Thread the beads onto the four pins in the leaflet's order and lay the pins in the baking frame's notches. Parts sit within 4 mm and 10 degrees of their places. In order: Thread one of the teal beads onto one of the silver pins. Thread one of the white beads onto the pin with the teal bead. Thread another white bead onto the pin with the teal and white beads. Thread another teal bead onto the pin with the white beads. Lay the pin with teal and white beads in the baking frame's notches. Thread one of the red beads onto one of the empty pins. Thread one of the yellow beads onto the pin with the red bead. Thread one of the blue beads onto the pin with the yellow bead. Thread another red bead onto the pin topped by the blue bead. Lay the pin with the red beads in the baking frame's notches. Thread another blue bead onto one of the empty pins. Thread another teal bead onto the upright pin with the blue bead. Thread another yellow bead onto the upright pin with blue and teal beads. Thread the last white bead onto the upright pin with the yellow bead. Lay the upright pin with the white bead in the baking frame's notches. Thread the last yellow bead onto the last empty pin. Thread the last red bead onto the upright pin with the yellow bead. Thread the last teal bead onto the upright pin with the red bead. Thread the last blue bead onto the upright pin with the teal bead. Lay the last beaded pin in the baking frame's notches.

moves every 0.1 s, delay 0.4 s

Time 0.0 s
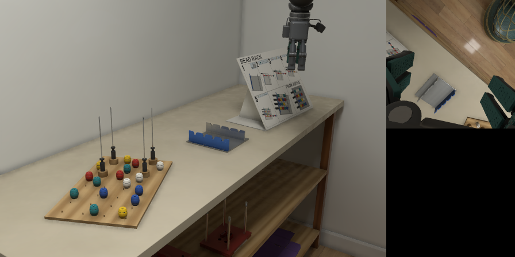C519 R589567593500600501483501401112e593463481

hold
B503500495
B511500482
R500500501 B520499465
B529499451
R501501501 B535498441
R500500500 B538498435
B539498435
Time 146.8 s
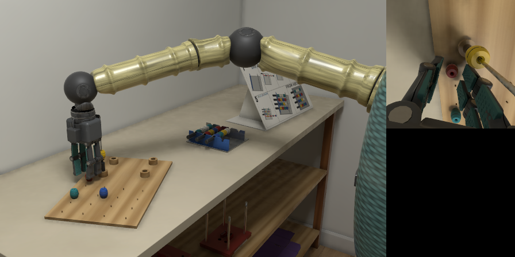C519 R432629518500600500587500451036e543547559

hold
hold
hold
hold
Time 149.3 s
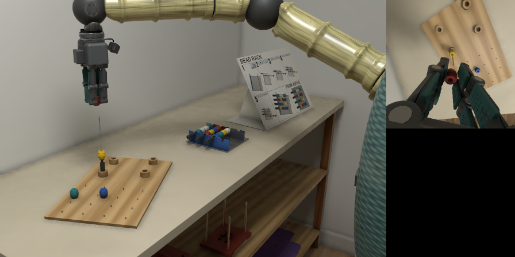C519 R439578528500600500555500416019e555520561

R504518497
R504520498
R502518499
R501523499e499511506
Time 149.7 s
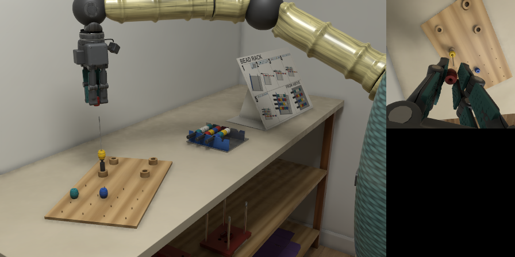C519 R439579528500600500555500416019e555520561

R500533500e498517508
R499542501e498519508
R500546500e496519506
R500538499500501501500e496516505
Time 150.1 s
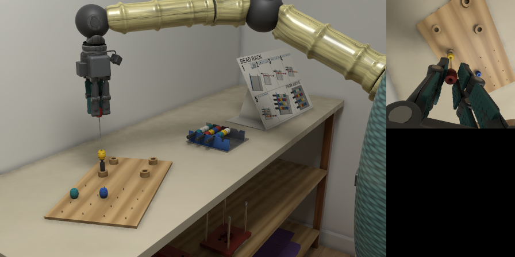C519 R441587527500600500555500416019e555522563

R500527499500500501517
R501512500
R501504500500500500500
R500500500
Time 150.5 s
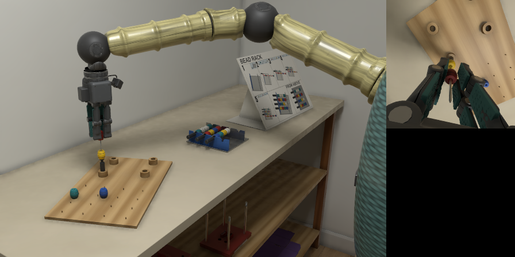C519 R440605528501600500555500416019e554530565

hold
hold
hold
R500487500
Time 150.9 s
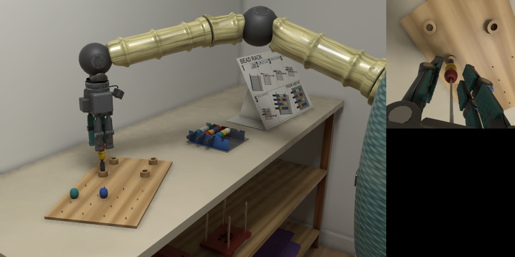C519 R441610527500600500555500416036e553533566

R500474500
R501458499e505483497
R501450498e505481495
R498450495500502500500e503480490
R496456489500505500500e499482485
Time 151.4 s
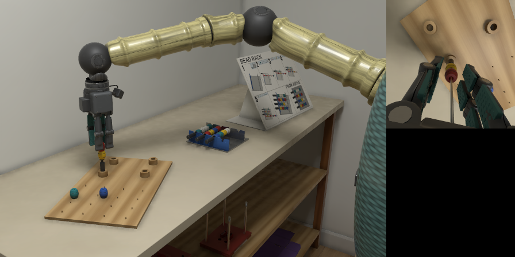C519 R440609528500600500554500416036e553532566

R493474477500509500500e492487479
R489492466500513500500e486495475
R485510459500516499500e481503471
R484521457500518499500e479507469
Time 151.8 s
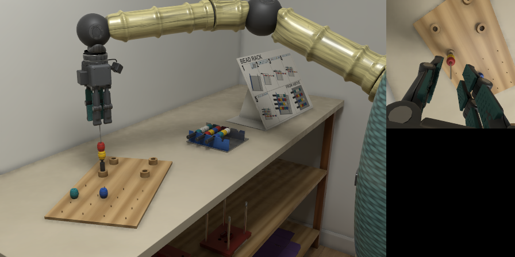C519 R440589527500600500553500415036e555524563

R485527458500517500500e480510471
R486530460500516501500e481512473
R489537468500513501500e483516480
R492543477500510500500e486519487
